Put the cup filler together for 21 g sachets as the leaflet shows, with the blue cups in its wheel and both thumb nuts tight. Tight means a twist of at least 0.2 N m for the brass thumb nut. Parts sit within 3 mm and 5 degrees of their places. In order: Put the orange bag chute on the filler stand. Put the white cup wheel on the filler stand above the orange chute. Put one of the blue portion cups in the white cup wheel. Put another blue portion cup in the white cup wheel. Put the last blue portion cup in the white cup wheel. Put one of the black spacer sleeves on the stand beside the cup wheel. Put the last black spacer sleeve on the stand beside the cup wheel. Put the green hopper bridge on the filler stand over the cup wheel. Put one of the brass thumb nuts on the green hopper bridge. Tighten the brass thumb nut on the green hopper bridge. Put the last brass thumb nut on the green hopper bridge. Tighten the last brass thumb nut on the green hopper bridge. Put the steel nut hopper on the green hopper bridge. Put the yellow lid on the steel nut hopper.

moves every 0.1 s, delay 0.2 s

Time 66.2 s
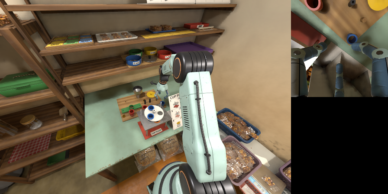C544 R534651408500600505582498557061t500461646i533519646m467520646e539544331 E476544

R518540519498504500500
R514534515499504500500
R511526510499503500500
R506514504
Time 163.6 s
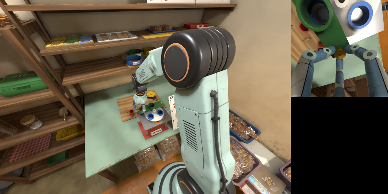C544 R491636361498600501431500428021t500482647i517510646m485509646e524521299 E476544

R500500499499554500500i480488488
R499499499499554501500m519491489
R499499499499555501500
R499499499499554501500t500517491
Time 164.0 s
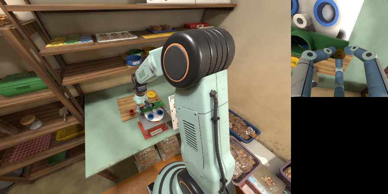C544 R491636361499600501400499502020t500483646i516510646m485507645e524521299 E476544

R498499499499554500500
R498499499499556500500
R498499500499554501500
R498499500499554501500i481487488
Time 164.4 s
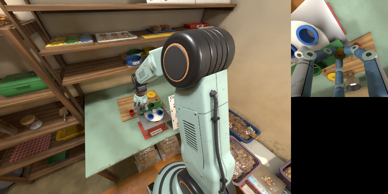C544 R491637361499600501434499575020t500483646i516509646m485508645e524521299 E476544

R498499500500555501500
R497499500500555501500
R497499500499555501500i479489488m516488489
R497499501499555501500
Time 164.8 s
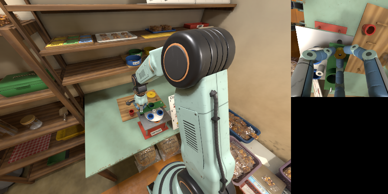C544 R491637361499600501510499599020t500483646i518507646m487510645e524521299 E476544

R498499501500555500500i478494489m514483489
R499499501500555500500t500517492i478498490m513479489
R499499501500554501500i477501490m511477489
R500499501499556501500i476502490m510475489
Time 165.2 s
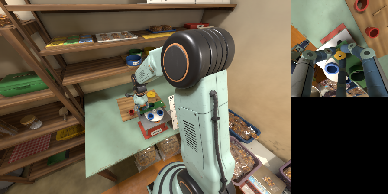C544 R491637361499600501580500561020t500484646i518501645m490515645e524521299 E476544

R500499501499553501500i475503490m509473489
R500500500500495500500t501517491i475505489m507471488
Rt501517491i477508491m508469487
Rt501516492i479509492
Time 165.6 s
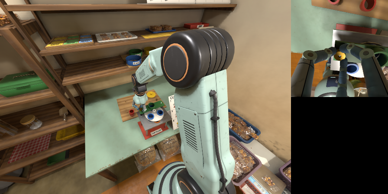C544 R491637361498600501598502518018t500484646i515500644m488517646e524521299 E476544

hold
Rt501516491i479508491
R500499499500500500500
hold
hold
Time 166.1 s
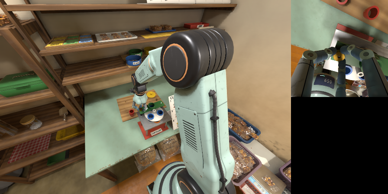C544 R491636362499600501596501527018t500484646i513505645m485515646e524521300 E476544

Ri486498493
R500500499
Rt501518491i488497494
R499500499
hold
Rt500519490i489497495
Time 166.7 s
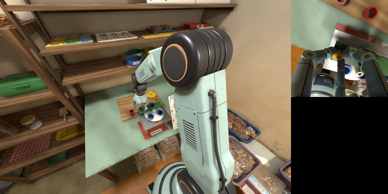C544 R491636363499600501596501527019t500483646i509510644m484514646e524521300 E476544

R500500500
hold
Rt500518490i491497495
hold
Rt500512494i494498497m512482491
Rt500503499i498500500m503496499
Rt500499500i501501500m499501500
Rt500497500i503502500m497502500
Rt500494500i507504500m494502500
Rt500493500i511504501m492500500
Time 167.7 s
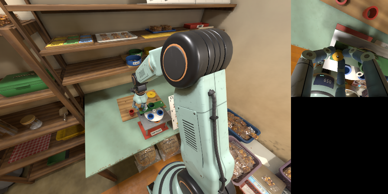C544 R491636363499600501596501527023t500480647i510511645m483516647e524521300 E476544

Rt500495500i510502502m493499500
Rm498497500
hold
Rm502498500
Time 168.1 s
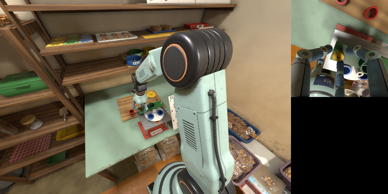C544 R491636363499600501596501527037t500474647i521514646m476515647e524521300 E476544

hold
hold
R501500494t500505500i497497500m504497500
R501500489
R501499492t500505500i496497500m504497500
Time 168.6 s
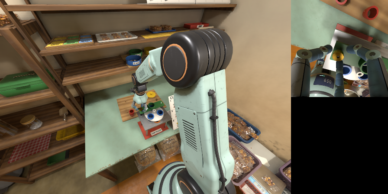C544 R491636362499600501596501527035t500475647i521513646m478513647e524521299 E476544

Rt500505500i499499500m505498500
R500500499t500505500i499500499m505498500
Rt500505500m505498500
Rt500505500m504497500
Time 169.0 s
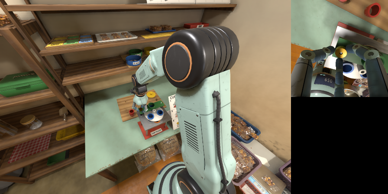C544 R491636360499600501596501527026t500482647i521512647m483510647e524520298 E476544

Rt500500499m504497500
Rt500499500m505497500
Ri499500500m505497500
R500500500500501500500t500505498i493497497m506497497
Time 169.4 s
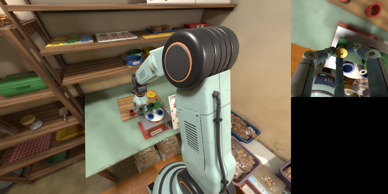C544 R491636360499600501596501527022t500483647i522513647m488507647e524520298 E476544

R500500500500506500500t500512495i485492494m513493492
R500500500500511500500t500514493i482490491m515491489
R500500501500513500500t500514493i480490490m517490488
R500500501500513500500t500515493i478490490m517490488
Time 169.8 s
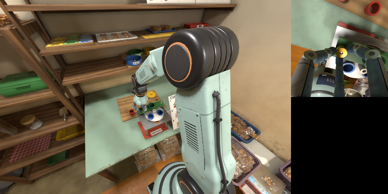C544 R491636359499600501598501519019t500485646i522511647m490506646e524520298 E476544

R500499501500514500500t500516491i475490487m519488486
R500499501500514500500t500518490i472490485m520486484
R500499501500510500500t500519489i470491484m520485483
R501499502500507500500t500519490i469493485m519484484
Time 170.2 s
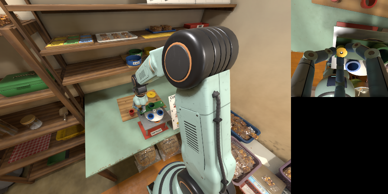C544 R491636359499600501600501499018t500485646i524508646m492507646e524520298 E476544

R501499502500506500500
R500500500500499500500i468495485m518483485
hold
Ri467496484m517482485
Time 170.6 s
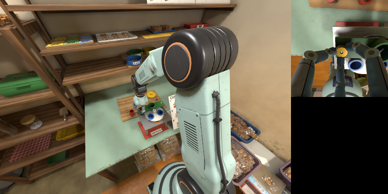C544 R491637359499600501600501494018t500486646i525508646m492508645e524520298 E476544

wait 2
Rt500513493i475496489m514488490
Rt500504498i492499498m504496497
Rt500499500i501500500m499501500
R501500501t500497500i502502500m497501500
Rt500494500i504503500m494503500
Rt500485500i508509500m482507500
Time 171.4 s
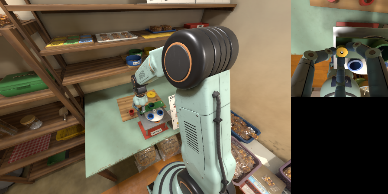C544 R491636359499600501600501496023t500484646i527509647m491509646e524520298 E476544

Rt500484500i506508500m485506501
Rt500490500i500505500
Rt500498501i494500500
hold
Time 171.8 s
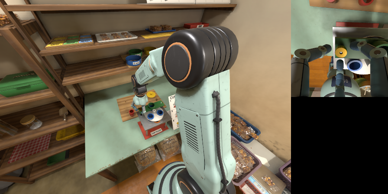C544 R491637359499600501600501495049t500468646i532517647m476515646e524520298 E476544

Rt500502500m499500500
hold
hold
hold
R500491500
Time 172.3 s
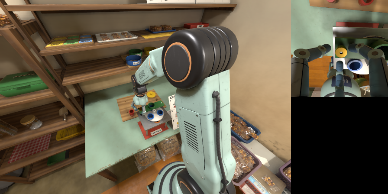C544 R491637359499600501600501495044t500470646i526515647m474515646e524520298 E476544

R500483500500499500500
R501483503501495500500
R502487507502490501500
R502490513502486501500
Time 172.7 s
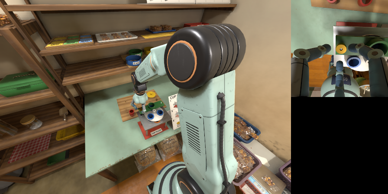C544 R491631360499600502600501498044t500470646i526515647m474515646e525519296 E476544

R501492518503483500500
R500496523504482500500
R499500527504482500500
R498504529503483500500
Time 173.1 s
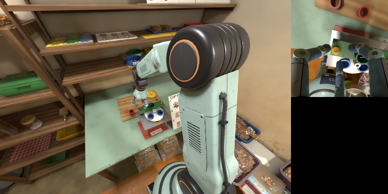C544 R492628367497600506597501522044t500470646i526515647m474515646e526519297 E476544

R498507529503482499500
R499508529503482499500
R499509529503482499500
R499511527503483499500
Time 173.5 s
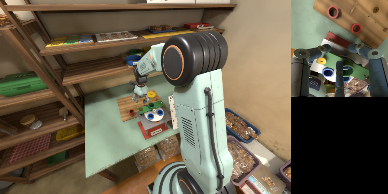C544 R491630380496600509588499548044t500470646i526515647m474515646e524525306 E476544

R499512527503482499500
R500512525503483498500
R501513525502482498500
R501513524502482498500
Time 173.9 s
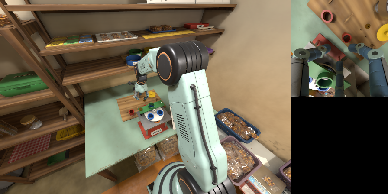C544 R491635392496599511572495570044t500470646i526515647m474515646e522531314 E476544

R501515524502482498500
R501516524502483498500
R501518524501482498500
R501519523501482498500
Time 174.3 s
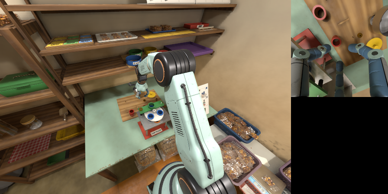C544 R491642403496599512550492586044t500470646i526515647m474515646e520539323 E476544

R502519522502482498500
R503520521502482498500
R503520520501483498500
R502520518501483498500
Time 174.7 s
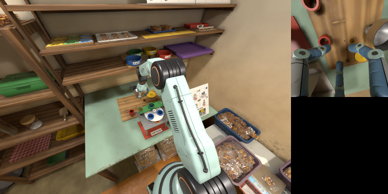C544 R492650413497599512524489596044t500470646i526515647m474515646e520550331 E476544

R503521517501482498500
R504521515500482497500
R504520513500482497500
R504520512500483498500
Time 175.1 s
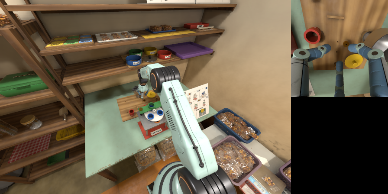C544 R493659420497599511497489599044t500470646i526515647m474515646e519561338 E476544

R504519511500483498500
R504519511500482497500
R504519511500482497500
R505519512500482498500
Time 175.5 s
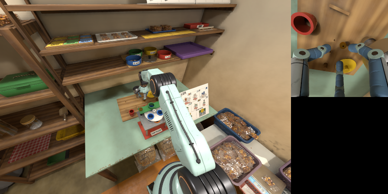C544 R495668425499600510470490595044t500470646i526515647m474515646e519571342 E476544

R505518513500483499500
R505515513500486500500
R504511511501489500500
R502506507501494500500
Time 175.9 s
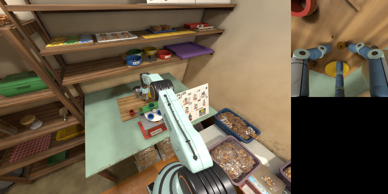C544 R497675430498600509447492584044t500470646i526515647m474515646e520583346 E476544

hold
hold
hold
R498509501i499500500
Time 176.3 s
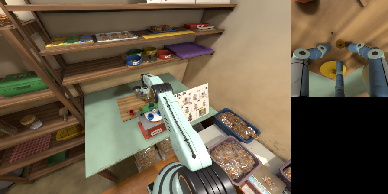C544 R498677432498600509442491581044t500470646i526515647m474515646e521587347 E476544

R496519503t500505499i492496498m507496498
R496523502t500503500i497498500m502498500
R498519502500500501500t500507498i491494496m509494497
R500514501t500499501i501500501m499500501
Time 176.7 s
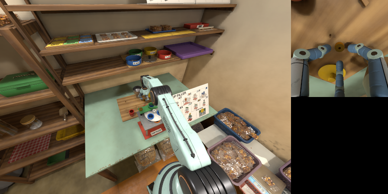C544 R497683433498600509443491581036t500473646i522513646m478513646e520593348 E476544

R500510501t500499501i502501501
R500505500
hold
hold
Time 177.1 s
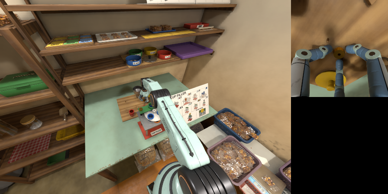C544 R496688433497600509443491581036t500473647i522513647m478513646e520598348 E476544

Rt500505500i496498500m504498500
hold
Rt500505500i495497500
Rt500505500i495497500m504498500
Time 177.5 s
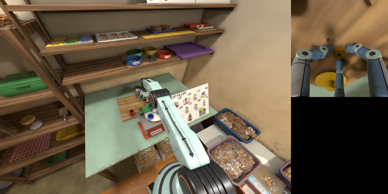C544 R497688433497600509443491581032t500477647i521512647m480512647e520597348 E476544

Rt500505500i495497500m504498500
Rt500505500i495497500m504498500
Rt500499500i500500499m502499500
Rt500505497i493496496m506496497
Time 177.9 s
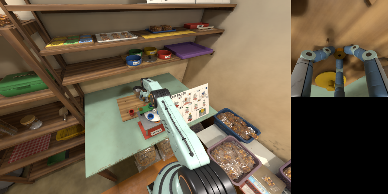C544 R497688433497600509443491581023t500481647i517510647m483510647e520597348 E476544

Rt500510495i487493493m512493494
Rt500513494i485492492m514492492
Rt500509496i489494495m511494494
hold
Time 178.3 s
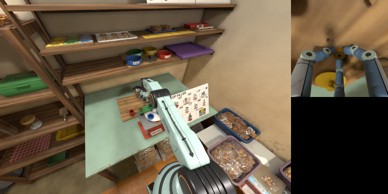C544 R497688433497600509443491581021t500482646i515509646m483510646e520598348 E476544

hold
R500496500
R500491499500499500500
R503486495499495499500
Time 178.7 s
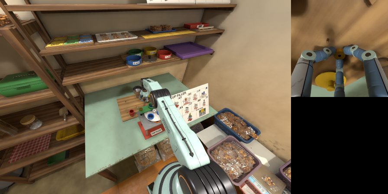C544 R497687433497600509443491581021t500482646i516509646m484510646e520597348 E476544

R507482491498490499500
R511475487497486499500t500509496i488494494m512493494
R513471483496484500500
R514470481496482500500
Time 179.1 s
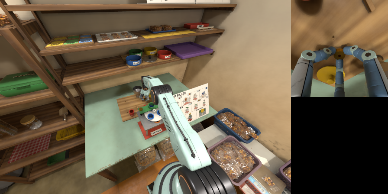C544 R499679430497600506432493573021t500482646i516509646m484510646e522585347 E476544

R515470480497482500500t500510496i487493493m513492493
R515470479497482500500t500512495i485492492m515491492
R515469478497482500500m516490491
R515470478498482501500t500512494i484492492
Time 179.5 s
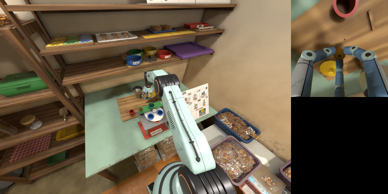C544 R506666421496600501415496552020t500482646i515509646m484510646e526568343 E476544

R515470477499482501500
R515471476499482501500
R515472476499482501500
R516473475499482501500
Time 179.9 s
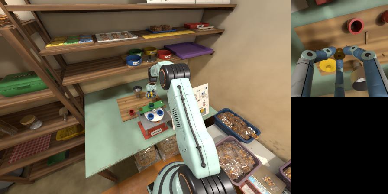C544 R512653411495600499404495527020t500483646i515509646m483509646e530551335 E476544

R516473475500482501500
R515473474501482501500
R515474474501482502500
R516475473501481502500
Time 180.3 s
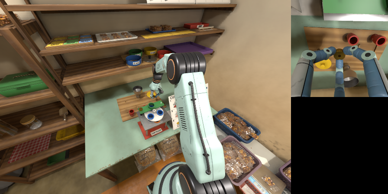C544 R519641399493600498400493500020t500483646i515509646m483509646e534538325 E476544

R516476473502482501500
R516479472503482501500t500510495i487493493m515492492
R515482472502482501500t500512495i485492492m516491491
R514488476501486500500t500510496i487493494m514492493
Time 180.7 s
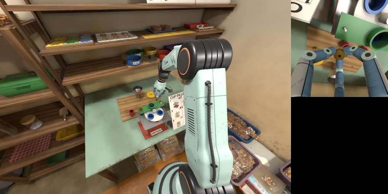C544 R526631387491600500405491472020t500483646i515509646m483509646e538526312 E476544

R511494481501490500500t500511495i486493493m516491491
R506501489500494500500t500510496i487494494m514492493
R502507497t500508496i489495495m512493494
R500508501
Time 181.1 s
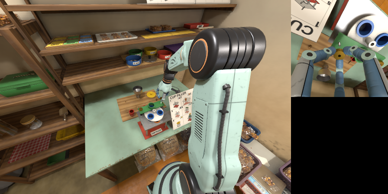C544 R530628379491600500411492456020t500482646i515508646m484510646e540521305 E476544

R500505501
R500502500
hold
R500500500
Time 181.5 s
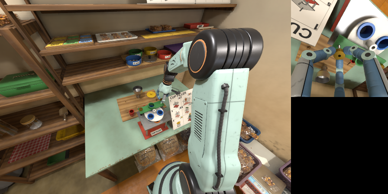C544 R531631379491600500411492456021t500482646i515509646m484510646e540522306 E476544

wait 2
R499502499500500499500
R499504498500500498500
R499503499
R500502500
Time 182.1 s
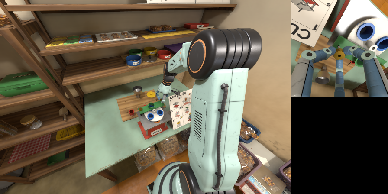C544 R530631379492600500410493456021t500482646i515509646m484510646e540522306 E476544

R500502500
hold
hold
hold
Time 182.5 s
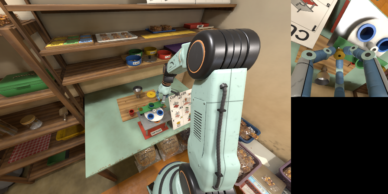C544 R530632379493600500410493456021t500482646i515509646m484510646e540522306 E476544

R500501500499500500500
R500502500
R500504501499500499500
R500505500
R500505500500500500500
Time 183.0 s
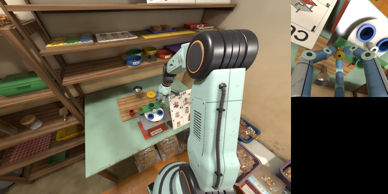C544 R530633379493600498410493456021t500482646i515509646m484510646e539523307 E476544

R500504500
hold
Ri488496494m513492493
Rt500510495i486495493m514491492
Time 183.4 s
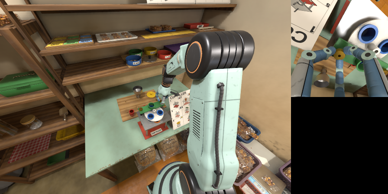C544 R530635379493600499410494456021t500482646i515509646m484510646e539523308 E476544

Rt500511495i485494492m516490491
Rt500509496i488495494m513492493
Rt500503499i496498498m505498498
Rt500499500i501500500m499501500
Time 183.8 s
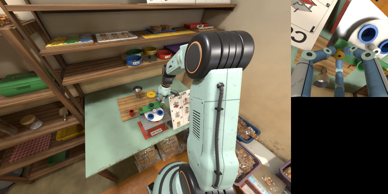C544 R530635379494600499410494456020t500482646i515509646m483509646e539523308 E476544

Rt500496500i503502500m498502500
Rt500496500i504502500m497502500
hold
Rt500498500i502501500
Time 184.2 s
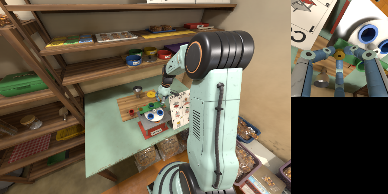C544 R530635379494600499410494456026t500479646i517510646m481511646e539523308 E476544

Rt500498500m500499500
Rm500499500
Rt500498500
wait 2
R499501500501500497500
R497502501501500494500
